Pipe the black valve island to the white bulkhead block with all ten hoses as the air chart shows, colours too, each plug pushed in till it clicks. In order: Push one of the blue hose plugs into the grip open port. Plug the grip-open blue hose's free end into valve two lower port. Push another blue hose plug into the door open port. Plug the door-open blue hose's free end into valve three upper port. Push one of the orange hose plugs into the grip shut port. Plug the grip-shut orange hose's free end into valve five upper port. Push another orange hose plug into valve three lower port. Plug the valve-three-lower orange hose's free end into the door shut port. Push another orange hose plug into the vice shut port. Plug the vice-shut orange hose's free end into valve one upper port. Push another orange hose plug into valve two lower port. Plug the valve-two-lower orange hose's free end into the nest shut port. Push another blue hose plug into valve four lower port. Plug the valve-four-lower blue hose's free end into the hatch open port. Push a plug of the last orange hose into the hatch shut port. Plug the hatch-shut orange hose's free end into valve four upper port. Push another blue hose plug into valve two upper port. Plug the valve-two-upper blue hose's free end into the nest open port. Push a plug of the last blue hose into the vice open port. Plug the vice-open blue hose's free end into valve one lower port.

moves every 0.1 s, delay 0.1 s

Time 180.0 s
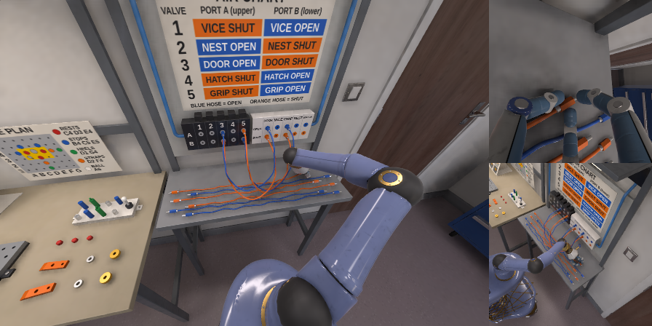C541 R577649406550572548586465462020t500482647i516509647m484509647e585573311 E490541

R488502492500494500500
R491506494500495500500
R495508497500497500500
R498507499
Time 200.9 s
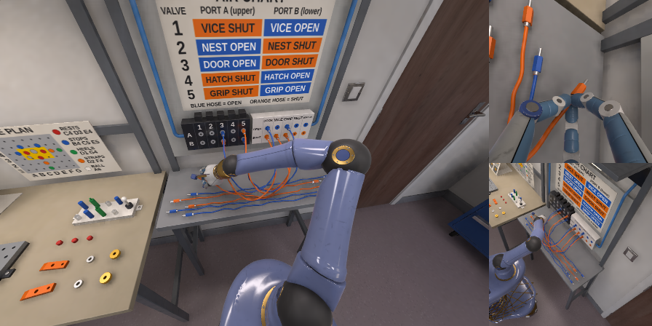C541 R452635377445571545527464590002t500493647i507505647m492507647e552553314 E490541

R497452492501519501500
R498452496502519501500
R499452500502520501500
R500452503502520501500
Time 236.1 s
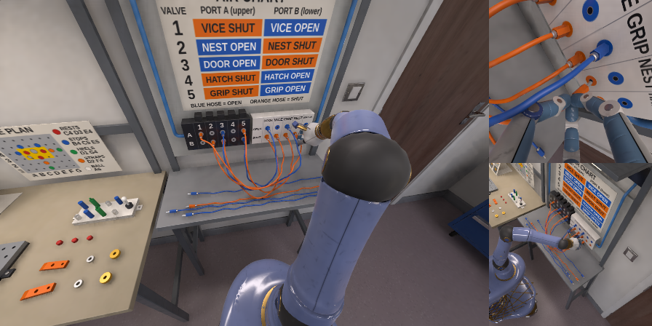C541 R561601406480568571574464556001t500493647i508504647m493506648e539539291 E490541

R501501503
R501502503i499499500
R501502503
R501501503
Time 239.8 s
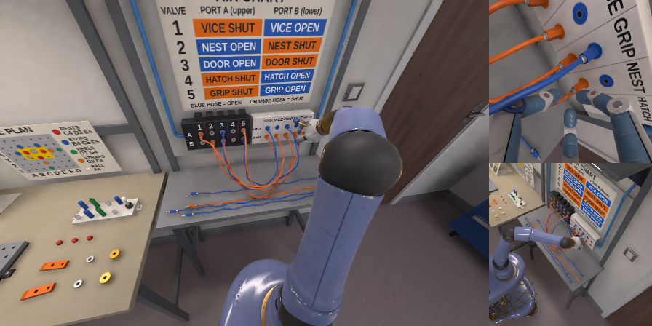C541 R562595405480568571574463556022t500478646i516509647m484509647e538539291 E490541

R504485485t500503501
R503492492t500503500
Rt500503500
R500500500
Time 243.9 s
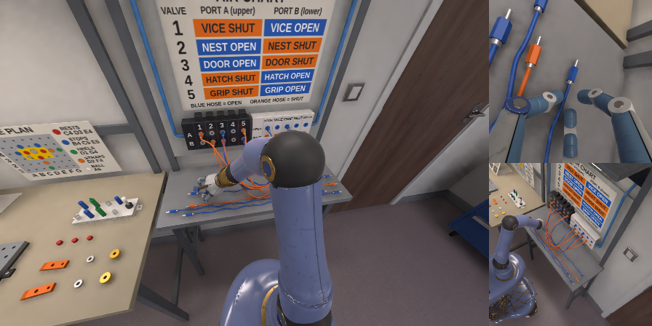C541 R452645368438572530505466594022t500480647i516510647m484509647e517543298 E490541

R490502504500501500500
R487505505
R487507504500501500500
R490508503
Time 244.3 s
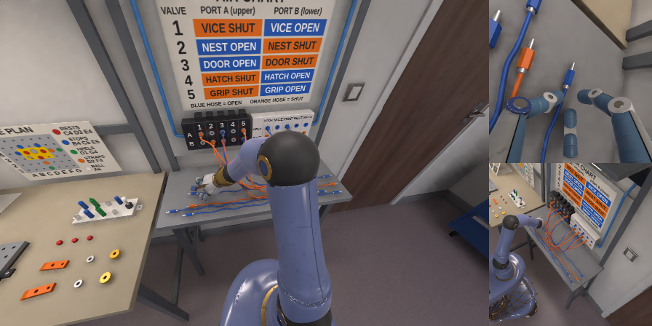C541 R448646370438572530505466594021t500481647i516510647m484509647e515544301 E490541

R494510501
R498509500
R500506500
R501505501500501500500
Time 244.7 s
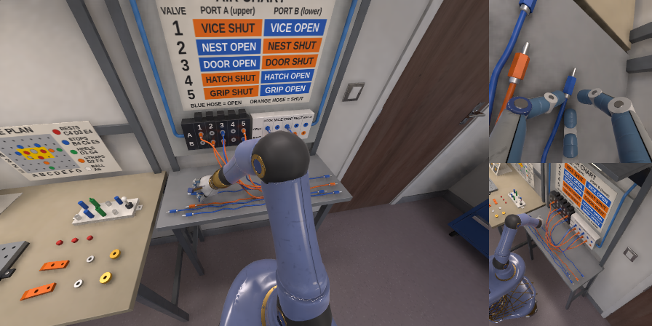C541 R445649370438572530506466594020t500483646i516510647m484510646e514546304 E490541

Rt500497501
Rt500496502
Rt500495502m498499501
Rt500498502i497498500m500498501
Rt500502502i495497500m502497501
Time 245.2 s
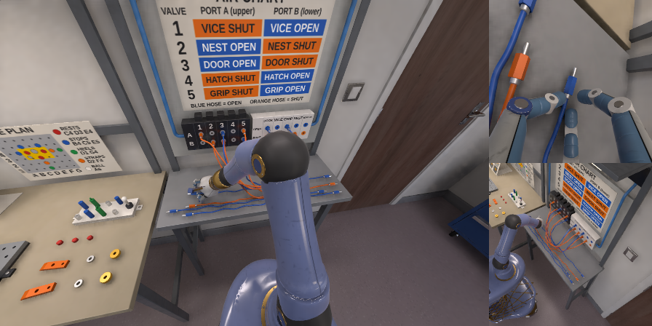C541 R445649370438572531507466594018t500485645i516509647m485510646e514546304 E490541

Rm503497501
Rt500503501i495497500m503497500
Rt500503501i495497500m504497500
Rt500503501i495497500m504496500
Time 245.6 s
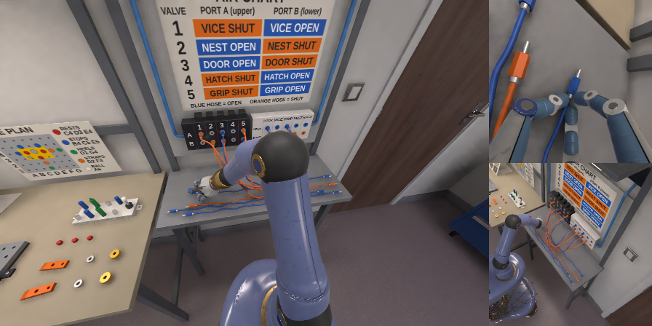C541 R446650370438572531507466594007t500490646i510506647m489508647e514546304 E490541

Rt500504501m504496500
Rt500505500i499499499m500498499
Rt500502499i496498498m503497498
Rt500507496i489493494m510492494
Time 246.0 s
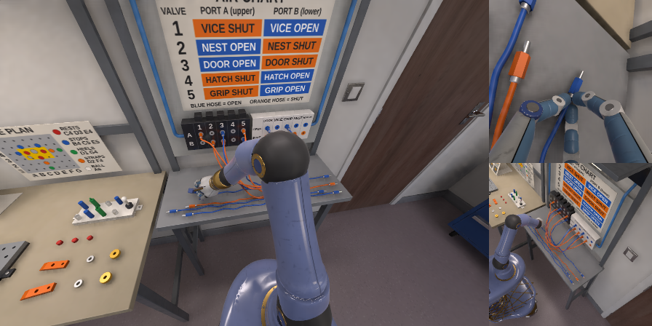C541 R446649370438572531507466594006t500492647i510506648m490509648e514546304 E490541

hold
R500499500m510492495
R500495500
R501488500
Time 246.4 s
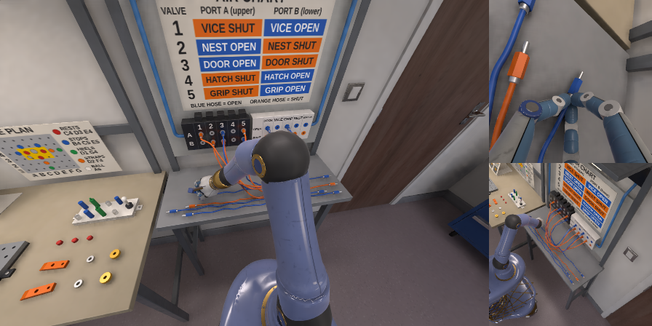C541 R446649370438572531507466594001t500492647i506503646m491506647e514545303 E490541

R503483499i493496496
R503488499i493496496
R501496499t500508496i492495495m511493494
R500499500t500509495i491494494m512492493
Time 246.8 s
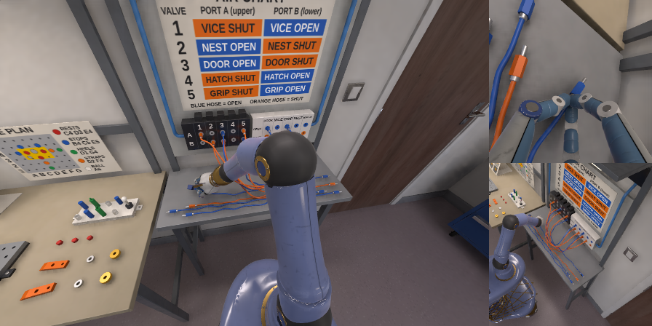C541 R447644370438572531507466594000t500492647i505503646m491506647e515544300 E490541

Rt500510495i490494494m513491492
Ri489493493
Rt500511494i490494493m514490491
Rt500512494i504502502m515490491
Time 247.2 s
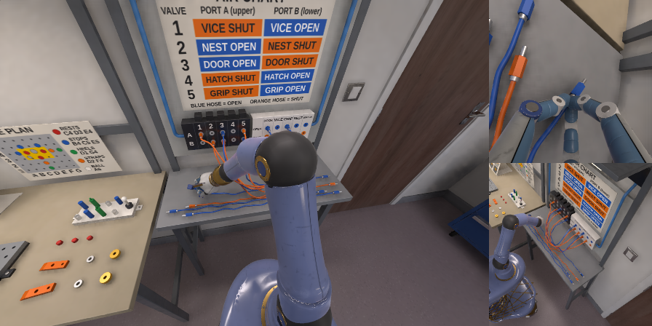C541 R447644370438572531507466594000t500492647i502502645m492506647e515544300 E490541

hold
Rm515490490
hold
Ri501499500
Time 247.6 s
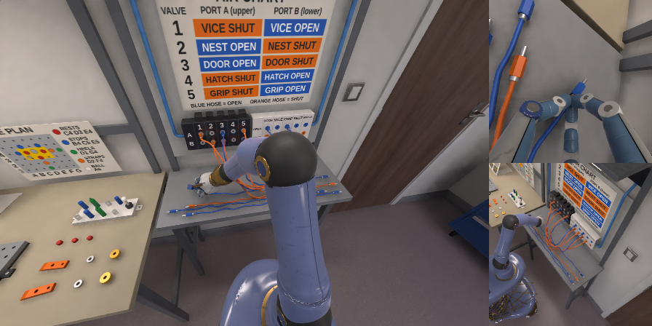C541 R447644370438572531507466594001t500493647i507505647m492506647e515544300 E490541

hold
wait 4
R498494492501504500500
R497488484501508500500
R500478475501511501500
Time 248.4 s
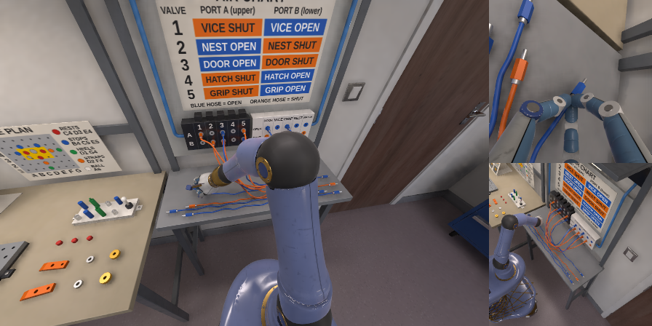C541 R446642367440572535512465593001t500493647i507505647m492506647e516542295 E490541

R505471473501513501500
R509468475501512501500
R510470480501511500500
R510471484501510500500
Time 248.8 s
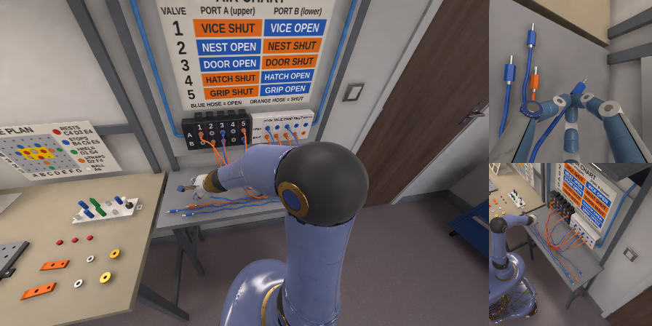C541 R449629357445570545528464589001t500493647i507505647m492506647e522536278 E490541

R512470487501509501500
R514470490500509501500
R515471492500509500500
R519466494501511500500
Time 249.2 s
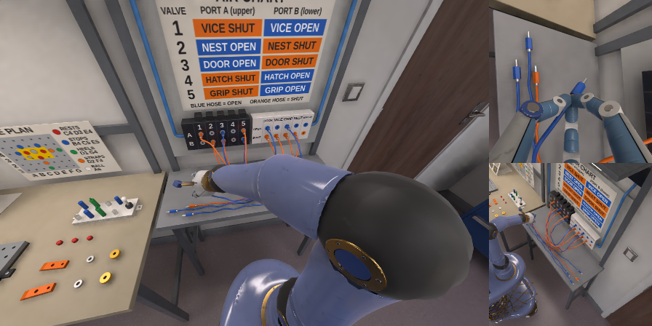C541 R456615352452569554541463583001t500493647i507505647m492506647e529534263 E490541

R524460496501513501500
R529456500501515501500
R531457505501515500500
R533460512501515500500
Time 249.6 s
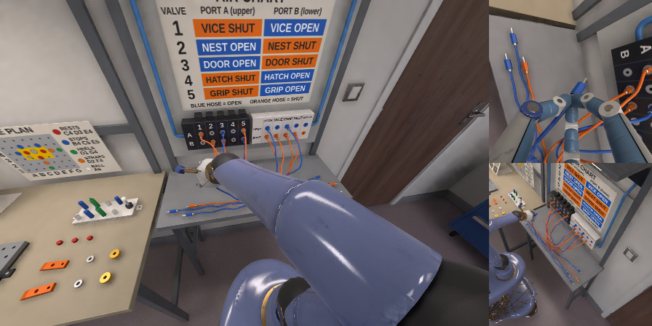C541 R467600352462568563555462574001t500493647i507505647m492507647e529537245 E490541

R533463518501515501500
R534469526501515501500
R533477533501515501500
R530491540501513501500
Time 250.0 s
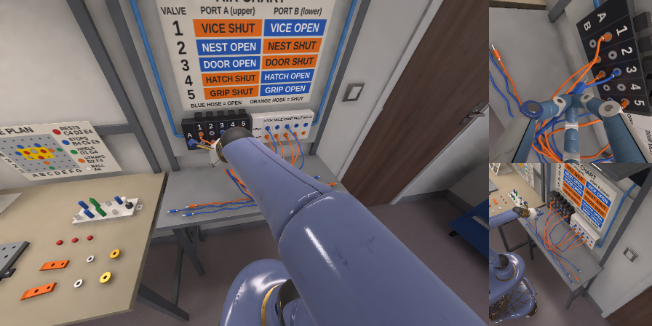C541 R481587362475566570570462560001t500493647i507505647m492507647e525537243 E490541

R525503544501512500500
R517516545501510500500
R510526544501508501500
R504530537501506501500
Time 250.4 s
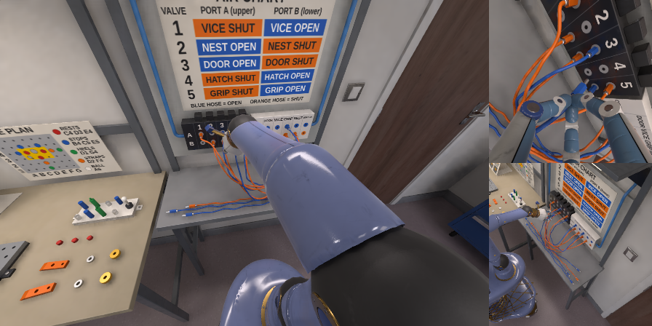C541 R489592381485566574578462549001t500493647i507506647m492507647e523535260 E490541

R499527529
R496520520501501501500
R496513515501501501500
R497507509
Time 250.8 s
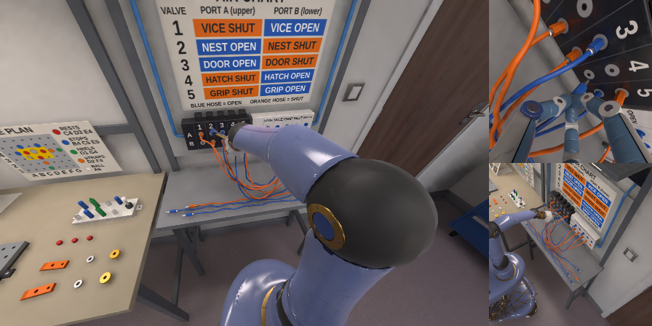C541 R488601391488565575580462546001t500493647i507506647m492507647e528535274 E490541

hold
hold
hold
hold
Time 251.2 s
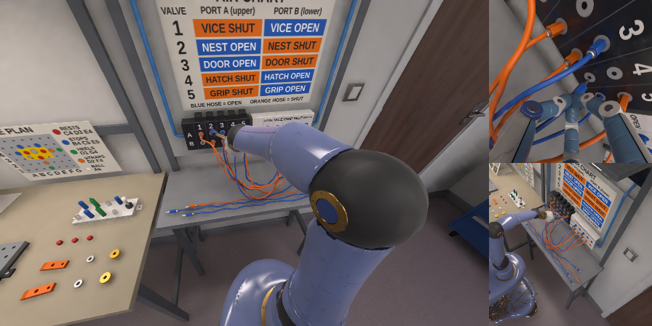C541 R488602392488565575580462546001t500493647i507506647m492507647e529535275 E490541

hold
R499498501500499500500
R498497502500498500500
R498499503500498500500
R500501503
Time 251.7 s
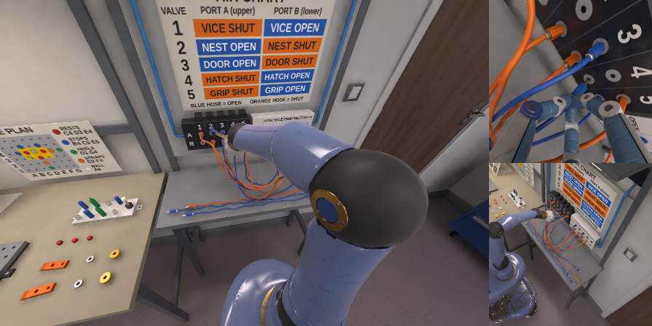C541 R487601392486565575579462547001t500493647i507506647m492507647e529535276 E490541

R501502503
R501502503
R501501503
R501501503
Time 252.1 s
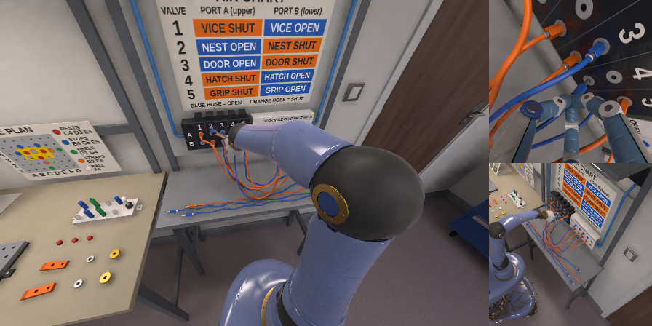C541 R488602394486565575579462548001t500493647i507506647m492507647e530535278 E490541

R501501502
R500501503
R499500503
R499499503
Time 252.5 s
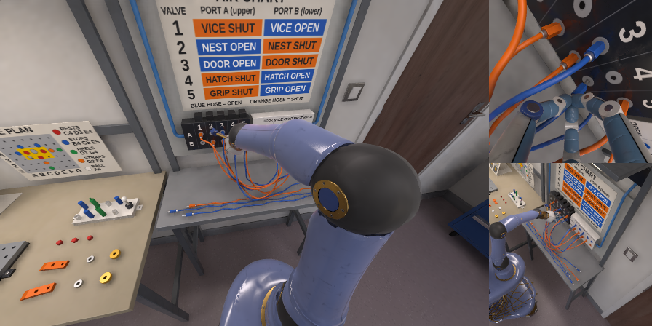C541 R487602395486565575579462548001t500493647i507506647m492507647e530536279 E490541

R500499502
hold
hold
hold
R499500505
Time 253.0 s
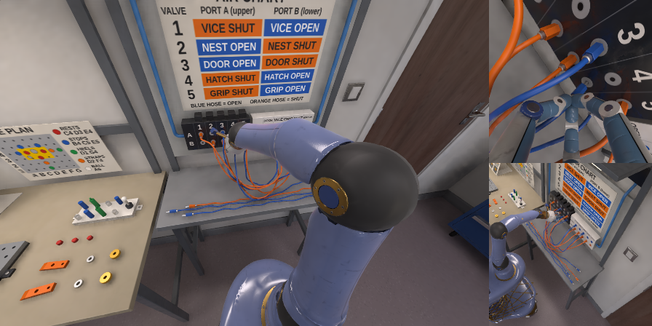C541 R487602395486565575579462548001t500493647i507506647m492507647e531536280 E490541

R499500509
R498500512
R498500513
R498500514i500498500
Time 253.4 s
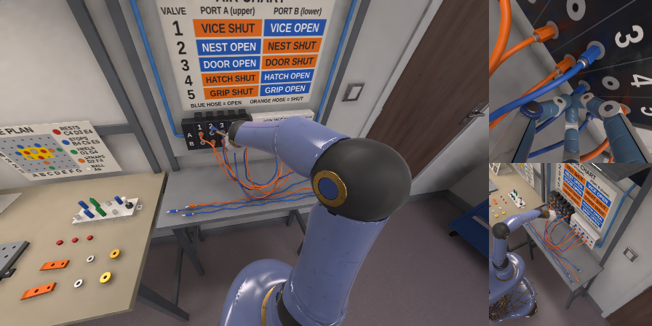C541 R487602399486565575580462547001t500493647i506505646m492507647e532537285 E490541

R497501516i501498501
R498501512i502498501
Ri505499503
R499502505i508500504
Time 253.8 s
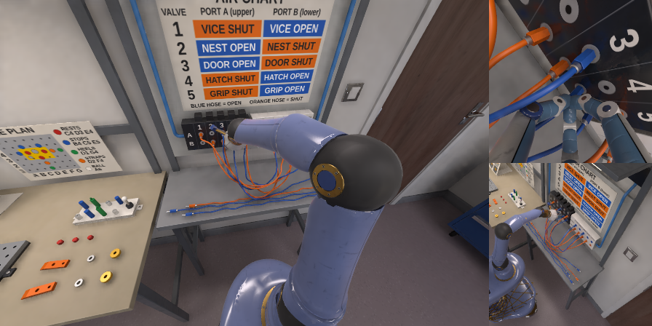C541 R486602401487565575579462547000t500493647i504503645m490504647e532537287 E490541

R499502500i511501505
R500502497i513502505
R500502495t500511494i514503505
R500501496i512504504
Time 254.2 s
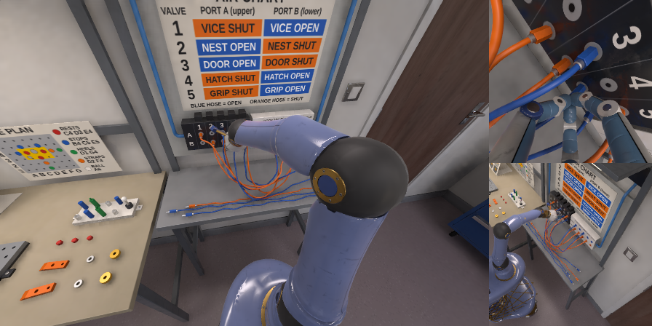C541 R487602398486565575579462547002t500494647i510503648m491505647e532536283 E490541

Ri508504502
Ri504504501
Ri500504500
Ri494499498
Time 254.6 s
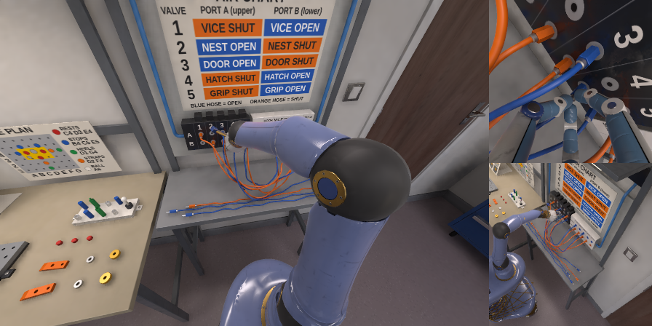C541 R487602398486565575579462547005t500494646i514507649m491505647e531536283 E490541

R500500500i493497498
R499500504
R499500507i497497499
R499501510500499500500i495496498
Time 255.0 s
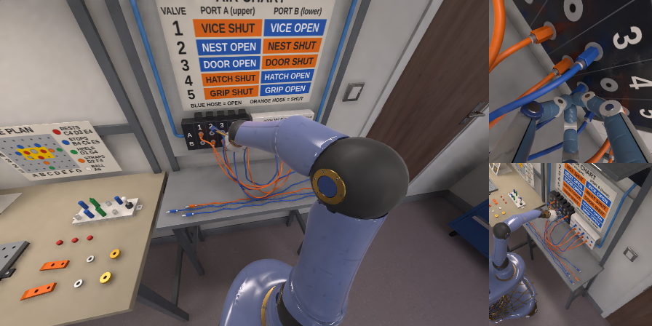C541 R487602399486565575579462547002t500494646i509506648m491505647e532537285 E490541

R498501512i493495496
R498501513i492494496
R497502515500500500500i492494495
Ri492495495
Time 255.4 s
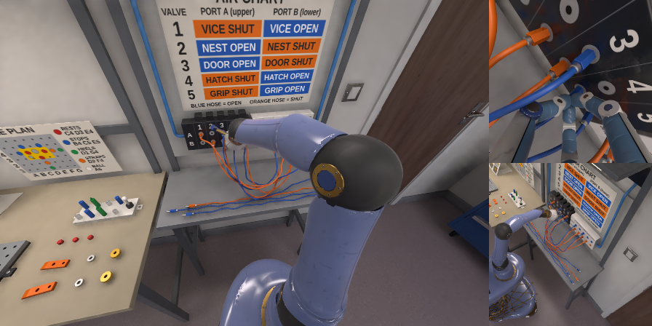C541 R486601402486565575579462548001t500493646i507504646m489503647e532537288 E490541

R498503512
R499503506i493496496
R500503500i493496497
R501502496i493496497
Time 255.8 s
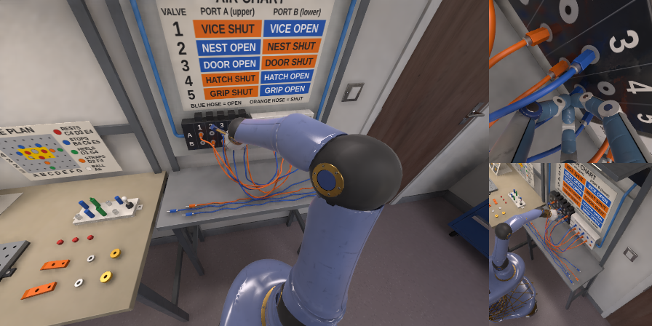C541 R487602400486565575579462548002t500493646i507504647m489503647e532537286 E490541

R501502495i499500500
R501502497
R500501498i498499498
R500501499i497498497
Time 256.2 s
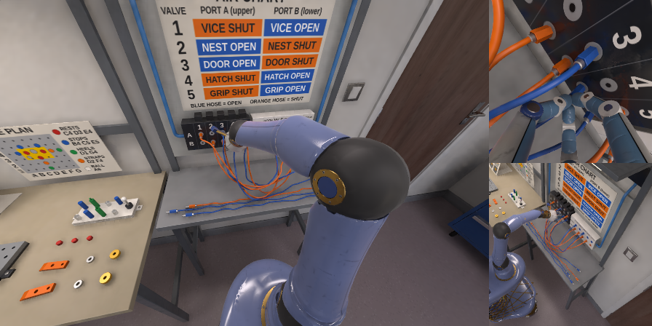C541 R487602399486565575579462548002t500494647i508505647m489503647e532536283 E490541

hold
Rt500494500i502501500m501503500
R500500500t500486500i508504500m496506500
Rt500485499m495508499
Rt500487500m494506499
R500498498t500498501
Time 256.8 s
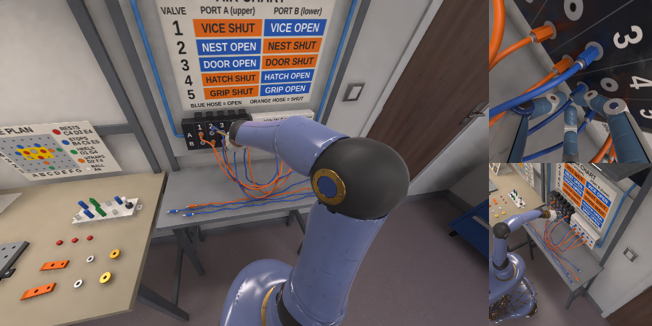C541 R487602399486565575579462548018t500481646i514508646m486509646e532536283 E490541

R501494494m497502500
R502490489t500503501
R504485482t500502500m499500501
R504483478t500502500m499499501
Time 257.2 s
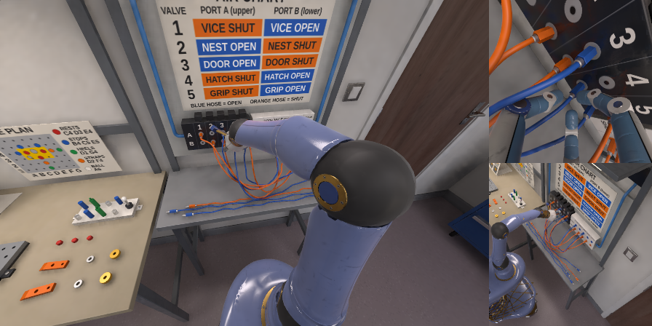C541 R488599395486565575579462548022t500481647i515509646m483512646e529535276 E490541

R504483480m500498501
R503487486m502498500
Rm502498500
R501498498
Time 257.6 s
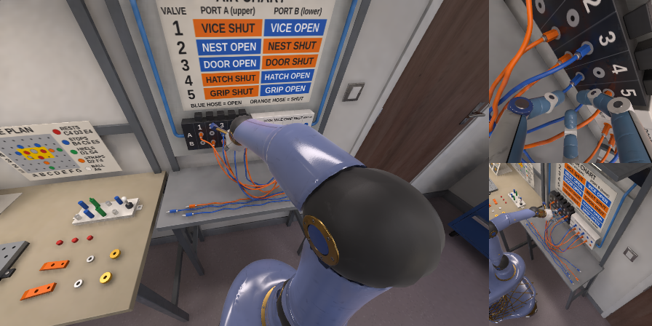C541 R489593388486565575579462548020t500483647i515509646m483510647e524535267 E490541

Rm501499500
hold
hold
hold
R501499499t500499500
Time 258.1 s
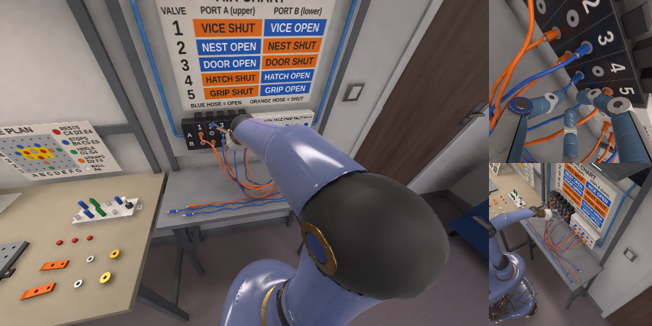C541 R489593388486565575579462548019t500483647i515509646m485509647e524535267 E490541

R505494493500502500500i501500500m499500500
R511489485500505500500
R523487481499507500500
R535490481499509500500
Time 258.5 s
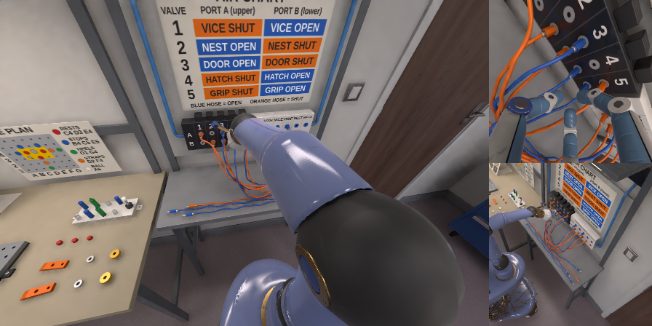C541 R496589382491565575582463543021t500482647i516509646m484509647e521535259 E490541

R545495484499511500500
R551500487498511500500
R554504491498511500500
R555507493498511500500
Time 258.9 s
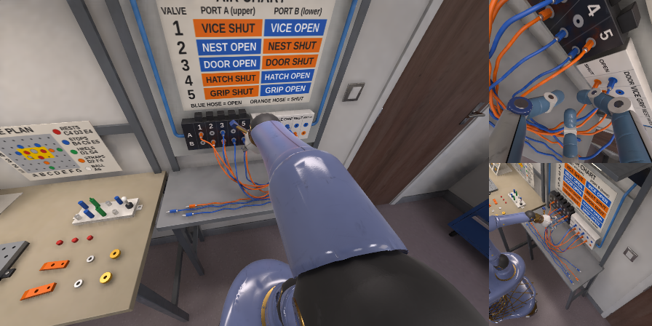C541 R514589377500566575588464532021t500482647i516509646m484509647e519536250 E490541

R554509494499512500500
R554510496499511500500
R554512497499511499500
R554514498498511499500
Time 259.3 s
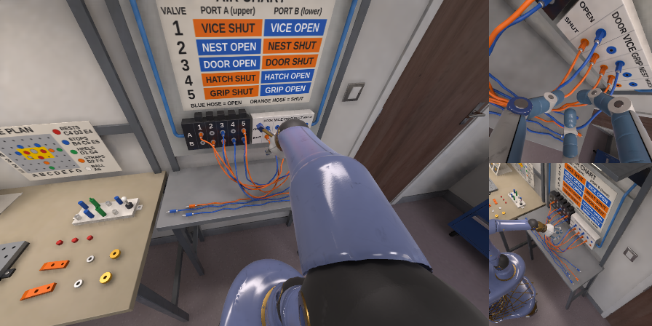C541 R537593376511567573592465519021t500482647i516509646m484509647e520536251 E490541

R553515499498511500500
R552516500499511500500
R551519501499511500500
R550521502499510500500
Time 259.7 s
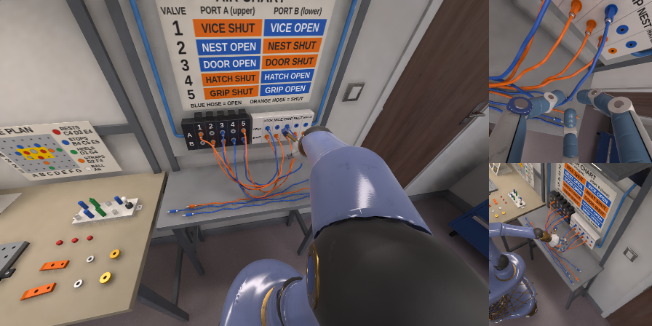C541 R559600376522569569594465505021t500482647i516509646m484509647e523535258 E490541

R550523504499511500500
R548525505499511500500
R545527506500511500500
R544530508500512500500
